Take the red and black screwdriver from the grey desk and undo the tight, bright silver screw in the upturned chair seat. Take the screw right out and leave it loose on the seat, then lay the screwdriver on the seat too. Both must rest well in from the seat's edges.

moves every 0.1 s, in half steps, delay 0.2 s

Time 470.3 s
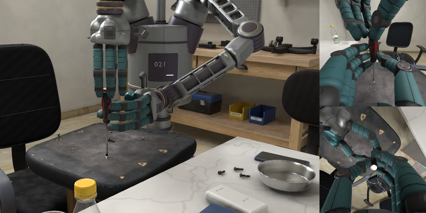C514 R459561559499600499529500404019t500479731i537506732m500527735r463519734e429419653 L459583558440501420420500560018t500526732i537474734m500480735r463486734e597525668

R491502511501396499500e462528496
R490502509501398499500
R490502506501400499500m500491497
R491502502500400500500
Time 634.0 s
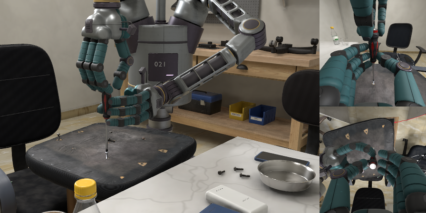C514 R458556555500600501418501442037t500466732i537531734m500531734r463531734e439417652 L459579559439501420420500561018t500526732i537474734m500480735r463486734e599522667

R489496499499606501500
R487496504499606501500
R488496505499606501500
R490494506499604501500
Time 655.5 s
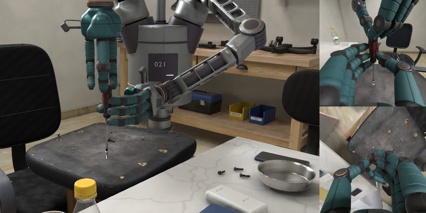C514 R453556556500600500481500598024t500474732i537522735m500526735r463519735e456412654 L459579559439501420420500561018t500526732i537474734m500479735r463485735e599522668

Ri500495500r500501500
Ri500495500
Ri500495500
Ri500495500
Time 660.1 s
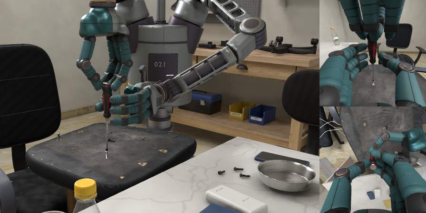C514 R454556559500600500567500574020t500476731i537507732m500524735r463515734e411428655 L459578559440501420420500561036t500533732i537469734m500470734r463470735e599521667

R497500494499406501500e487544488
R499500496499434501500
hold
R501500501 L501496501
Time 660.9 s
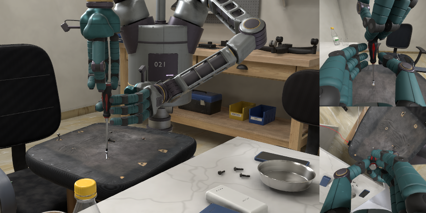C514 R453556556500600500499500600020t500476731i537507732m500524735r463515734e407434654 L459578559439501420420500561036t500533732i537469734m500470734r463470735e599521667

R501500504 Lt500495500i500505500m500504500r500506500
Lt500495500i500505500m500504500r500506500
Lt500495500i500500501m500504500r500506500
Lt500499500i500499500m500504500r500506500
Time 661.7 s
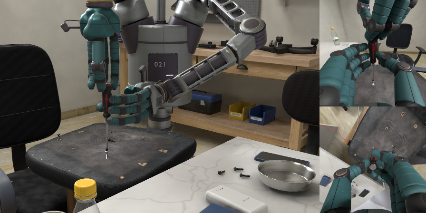C514 R453556557501600500499500600020t500476731i537507732m500524735r463515734e407435654 L459578559440501420420500560021t500528732i537472735m500478735r463484735e599521667

Lt500493497i500503499m500501498r500501498
Lt500492497
Lt500493498i500503499m500503499r500503499
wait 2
Rt500509497m500490497 Lt500495498
Rt500508497m500491497
R501498501499504501500t500504499m500496499r500497499
R501496501499508501500t500499500m500501500r500501500
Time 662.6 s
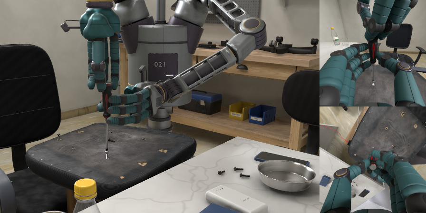C514 R453556557501600500499500600020t500476731i537507732m500524735r463515734e407435654 L459578559440501420420500560019t500526732i537473734m500478735r463484735e599521667

R503496506500536500500i500501500e506506495
R504496510500570500500t500498500i500502500m500502500r500502500
R504496513500590500500t500498500i500504500m500502500r500502500
R506494513500596500500t500496499i500505500m500504499r500503499
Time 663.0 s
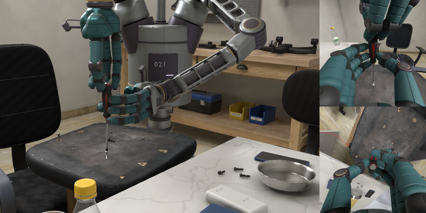C514 R453556557501600500526500596024t500474731i537508732m500526735r463518735e408433654 L459578558440501420420500560019t500525731i537473735m500478735r463483735e599521667

R508494512501596501500t500491500i500517501m500509499r500514499
R509494513501594501500i500519502r500512500e523490496
R512496511500592500500t500496500i500516502m500504500
R509496508500594500500t500500501i500509502m500498501
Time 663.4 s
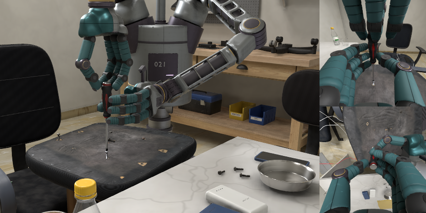C514 R454556559500600500584500554038t500467731i537522733m500534734r463528734e411427655 L459578559439501420420500561019t500525731i537473735m500478735r463483735e599521667

R514494506501596499500
R514494506503598500500m500497500
R514494501501598499500i500501500
R514494498500596500500e533498489
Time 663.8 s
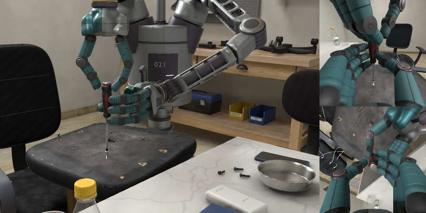C514 R457556561500600500598500483037t500467732i537530735m500532735r463531735e417422655 L459578559440501420420500560019t500525731i537473735m500478735r463483735e599521667

R511496498500598500500e533502486
R513496496501600499500
R512496495501600499500t500499500
R509496492500602500500
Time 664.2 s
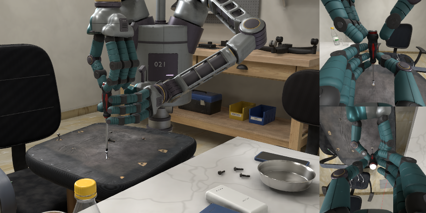C514 R459556559501600500559500419036t500467732i537531734m500531734r463531735e424419654 L459578558440501420420500560019t500525731i537473735m500478735r463483735e599521667

R505496490500602500500
R502494490500604500500
R501494489500606500500
R499496490500606500500e532510490
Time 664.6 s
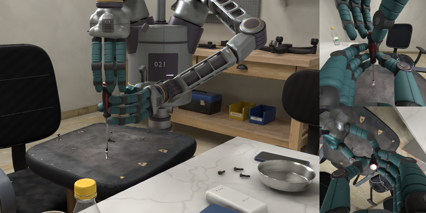C514 R460556557500600500483501401037t500466732i537531734m500531734r463531735e432417653 L459578558440501420420500560019t500525731i537473735m500478735r463483735e599521667

R496496490499606501500e529510490
R493496493499606501500
R492496494499606501500
R489496497499606499500
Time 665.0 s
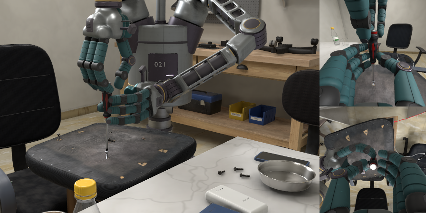C514 R459556554500600501411501455037t500466732i537531734m500531734r463531735e439417652 L459578558440501420420500560019t500525731i537473735m500478735r463483735e599521667

R489496499499606499500
R486496502499606501500
R488496505500606503500
R490496506500606503500
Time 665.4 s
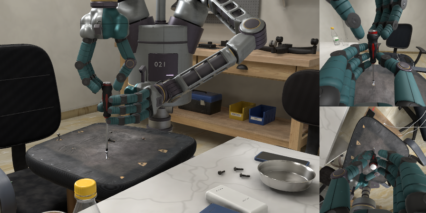C514 R456556553501600500403501525037t500466732i537531734m500531734r463531735e445416652 L459578558440501420420500560019t500525731i537473735m500478735r463483735e599521667

R490496509499606501500 Lt500496499i500504499m500504498r500504498
R491496511499606501500e530500500
R494494514501602501500
R497496511501568501500
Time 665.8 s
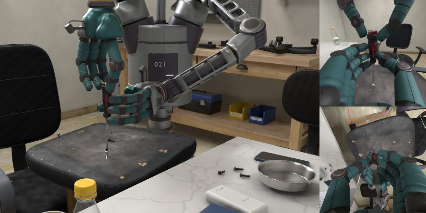C514 R454556555501600500453501588037t500466732i537531734m500531734r463531735e452413654 L459578558439501420420500561019t500526732i537473735m500478734r463484735e599521667

R501496504500524503500
R501496501500502503500
hold
Rt500503500i500498500m500499500r500498500
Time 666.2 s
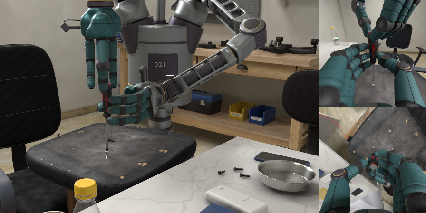C514 R453555556500600500483500599037t500466732i537531734m500531734r463531735e455412654 L459578559439501420420500561019t500526732i537473735m500478734r463484734e599521667

R500498503500498500500t500506500i500495500m500495500r500495500
hold
Rt500506500i500495500m500495500r500495500
Rt500506500i500495500m500501500r500495500
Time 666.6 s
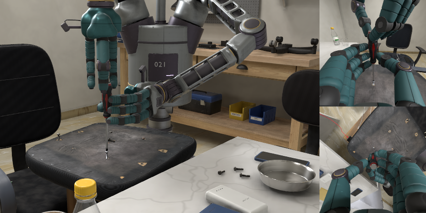C514 R453556556500600500482500598030t500470732i537527735m500528735r463527735e455413654 L459578558439501420420500561019t500526732i537473735m500478734r463484734e599521667

Rt500506500i500495500r500495500
Rt500506500i500495500r500495500
Rt500506500i500495500r500495500
Rt500501500i500495500r500495500
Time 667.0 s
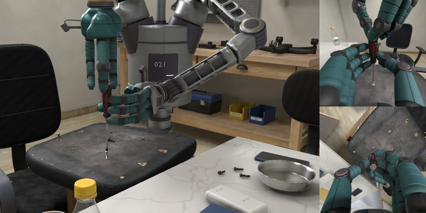C514 R453556556500600500482500598025t500476732i537522735m500530735r463522735e455413654 L459578559439501420420500561019t500526732i537473735m500478734r463484734e599521667

Ri500495500r500495500
Rt500499499i500495500r500494500
Ri500495500r500494500
Ri500495500r500493499
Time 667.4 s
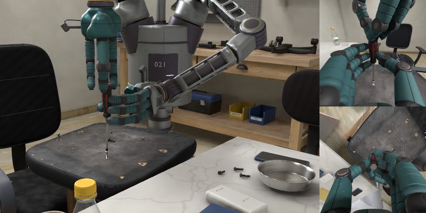C514 R453555556500600500482500598026t500476733i537516735m500530735r463518735e455413654 L459578559439501420420500561019t500526732i537473735m500479734r463484734e599521667

Ri500495500r500493499
Rt500505498i500499499m500498499r500496498
Rt500509497i500498499m500495499r500495498
Rt500514495i500497498m500493498r500493496
Rr500492496
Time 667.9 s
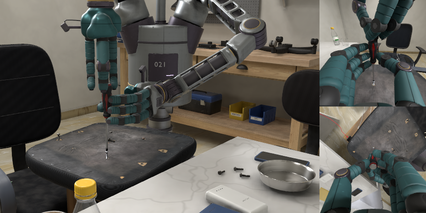C514 R453556556500600500482500598024t500476732i537511734m500529734r463515736e455413654 L459578558439501420420500561019t500526732i537473735m500478734r463484734e599521667

Ri500497498r500491496
Ri500498499m500494498
Rr500491497
Lt500496499m500503499r500502499
Lt500498500i500501500m500501500r500501500
R500498503e509512492 Lt500501500i500499500m500499500r500499500
R501498501e516514491 L500498503t500501500m500499500r500499500
R501498499500498500500t500510496i500501500r500492497e516518491 Lt500502500i500498500m500498500r500498500
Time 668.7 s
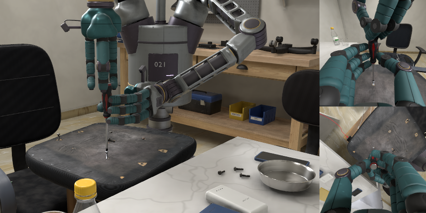C514 R453556556500600500482500598022t500478732i537507732m500528734r463515735e456413654 L459578559439501420420500561020t500526732i537473735m500478734r463484735e599521667

R503498497500464500500t500508497i500502501m500496499r500493498 Lt500502500i500497500m500497500r500497500
R506498495499420501500t500509497i500501501m500495499 L500494503t500505500i500495500m500495500r500495500
R506498495499394501500t500511496m500494498r500492497 Lt500505500i500494500m500494500r500488500
R510498496500390500500i500499500r500491497 Li500497500m500495500r500489500
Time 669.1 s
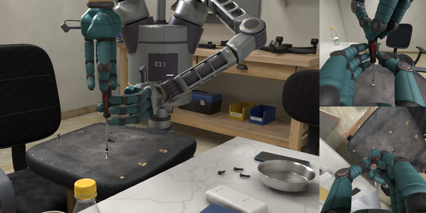C514 R454556555500600500463500593022t500478732i537508732m500528734r463515735e456414653 L459578559439501420420500561024t500528732i537470735m500476735r463481735e599521667

R511498498499390499500m500493498 Li500500499
R513498499499390499500i500499499 Li500503500m500498500
R511498503499392499500r500492497 L501496501t500501500i500503500
R512498505499392499500
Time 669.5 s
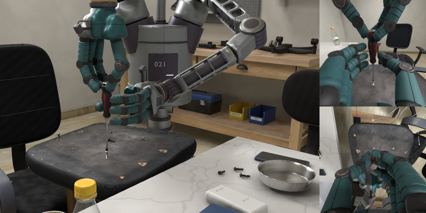C514 R456556553500600500406499535022t500478732i537508733m500528734r463515735e449415652 L459578559440501420420500560034t500533732i537467734m500470735r463470735e599521667

R512498508499392499500
R511498509499392499500e461516495
R509498510499392499500e458516495
R506498513499394499500
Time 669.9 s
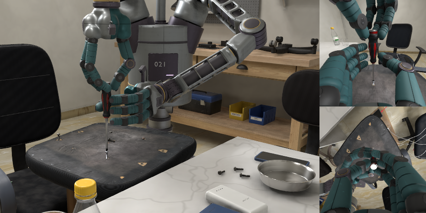C514 R458556554499600500411499454022t500478732i537507732m500528734r463514735e442416653 L459578559439501420420500561036t500533732i537469735m500469735r463469735e599521667

R505498514501394499500
R502498514501394499500
R501498516501396499500
R496498517501398499500
